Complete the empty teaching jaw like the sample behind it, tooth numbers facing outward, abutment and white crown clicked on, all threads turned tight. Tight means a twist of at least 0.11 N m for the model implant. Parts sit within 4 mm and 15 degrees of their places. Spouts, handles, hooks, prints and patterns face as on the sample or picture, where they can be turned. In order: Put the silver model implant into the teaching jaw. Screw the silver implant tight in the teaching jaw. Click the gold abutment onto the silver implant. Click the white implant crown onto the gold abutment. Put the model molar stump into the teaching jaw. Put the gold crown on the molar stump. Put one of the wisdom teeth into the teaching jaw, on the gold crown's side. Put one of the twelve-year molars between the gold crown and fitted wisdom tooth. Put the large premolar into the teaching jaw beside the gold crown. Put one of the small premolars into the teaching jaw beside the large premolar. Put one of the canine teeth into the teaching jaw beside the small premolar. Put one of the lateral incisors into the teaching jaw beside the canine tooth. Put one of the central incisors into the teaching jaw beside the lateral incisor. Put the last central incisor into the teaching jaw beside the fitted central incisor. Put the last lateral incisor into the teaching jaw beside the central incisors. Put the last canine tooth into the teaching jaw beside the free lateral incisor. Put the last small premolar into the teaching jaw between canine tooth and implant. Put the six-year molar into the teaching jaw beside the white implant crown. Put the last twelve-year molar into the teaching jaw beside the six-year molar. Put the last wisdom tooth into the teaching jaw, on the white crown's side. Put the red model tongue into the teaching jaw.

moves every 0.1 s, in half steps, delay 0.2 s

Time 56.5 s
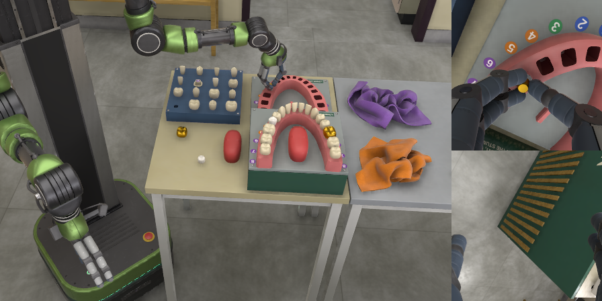C546 R428750401532585458552447433126t500425646i512574647m488574647e366704481 L545774601500600500591500541000t500510644i512492646m488492646e444710577

L498494501t500507501i500493501m500492501
L498482501i500493501m500493501
L496468499i500497500m500497500
L485468494
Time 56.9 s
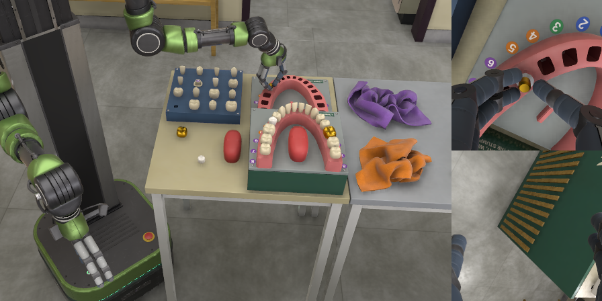C546 R428750401532585458552447433126t500425646i512574647m488574647e366704481 L544774601500600500591501541014t500516645i512486647m488485646e444710577

L473478490m500501500
L471494489t500499500
L478506493
L488514496
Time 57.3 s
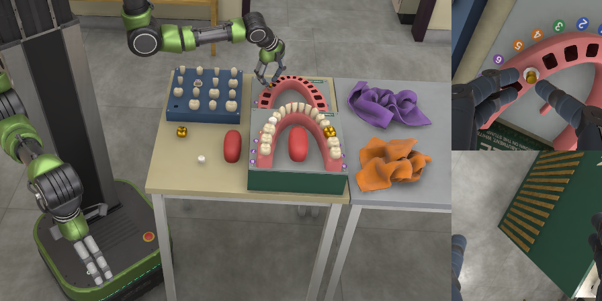C546 R428750401532585458552447433126t500425646i512574647m488574647e366704481 L542770600500600500591500541017t500518645i512484646m488484646e442710577

L493516498
L496516501
L496520499500500500500
L496522499t500501501
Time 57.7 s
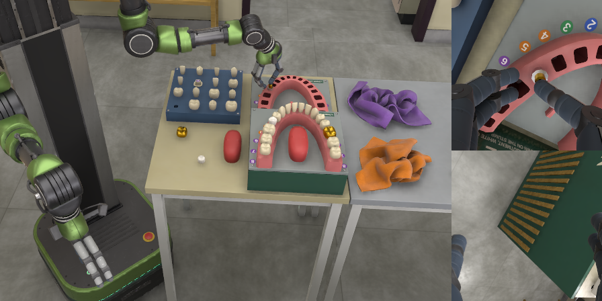C546 R428750401532585458552447433126t500425646i512574647m488574647e366704481 L540771599500600500591500541015t500517645i512484646m488484646e439711576

L494524500
L493526498t500503502
hold
L493520498t500505503
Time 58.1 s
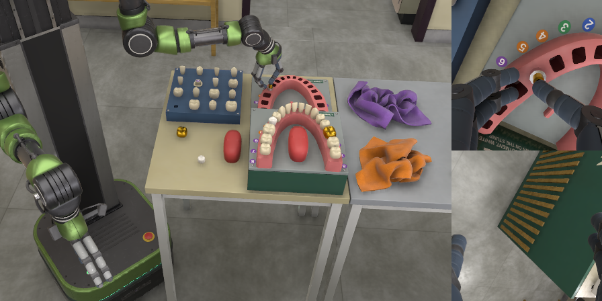C546 R427750401532585458552447433126t500425646i512574647m488574647e367704481 L540771599502600501591498541014t500515644i512484646m488484646e439711576

L493510498
L493496498t500506503
L494482500t500505503
L496480501t500504502
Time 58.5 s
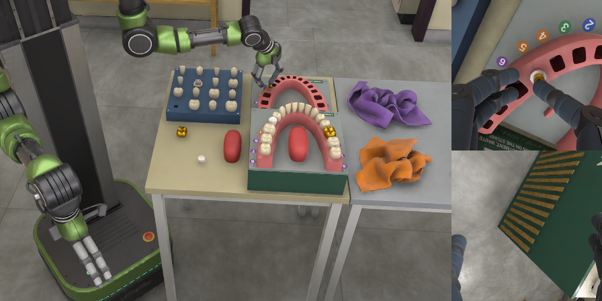C546 R428751401532585458552447433126t500425646i512574647m488574647e367704481 L540771599502600501591498541015t500516645i512484646m488484646e439711576

Lt500501500
Lt500498499
hold
Lt500498499
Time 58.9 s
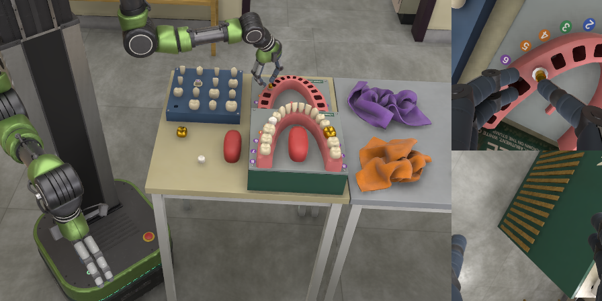C546 R428750401532585458552447433126t500425646i512574647m488574647e366704481 L540769599500600500591500541019t500520647i512484646m488484646e438711576

hold
hold
L495484485t500508500i500492500m500491500
L490470465t500510500i500490500m500489500
L480466429
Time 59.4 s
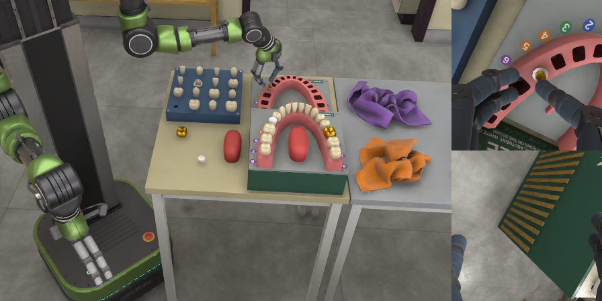C546 R428750401532585458552447433126t500425646i512574647m488574647e366704481 L540769599500600500591500541017t500518646i512484646m488484646e439711576

L469470396
L457480373500502500500
L447486364
L435494364
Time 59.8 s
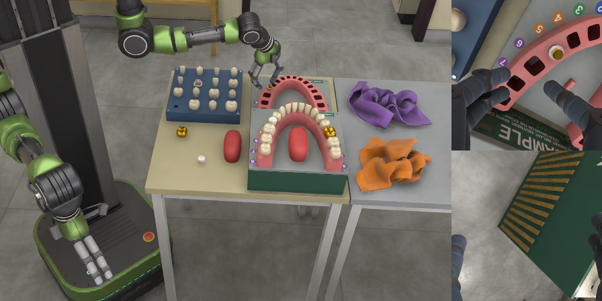C546 R428750402532585458552447433126t500425646i512574647m488574647e366704481 L537764588500600500591500541036t500527646i512475646m488474646e435711575

L425496367
L416498372
L407498377498502501500
L399500384
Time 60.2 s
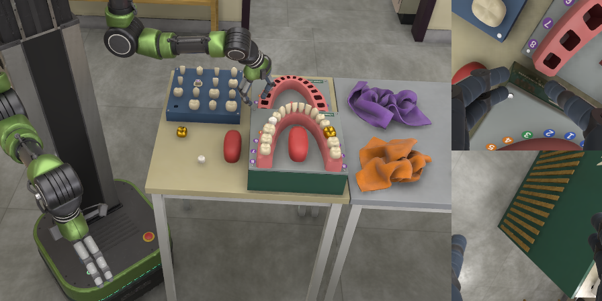C546 R428750401532585458552447433126t500425646i512574647m488574647e366704481 L527762564500600501591499541037t500528646i512474646m488473647e426711577

L391502391
L386512401
L381528412
L388554424
